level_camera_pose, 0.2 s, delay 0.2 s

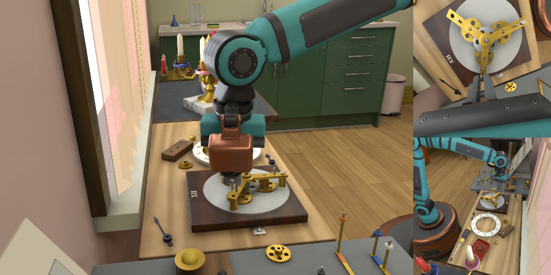R 40 324 565, 0 100 1, 99 0 -11, 10. Camera 417, -1 39 92, 100 3 0
R510581391500600501599500489010

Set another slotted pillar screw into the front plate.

R510583391500600500600500497000
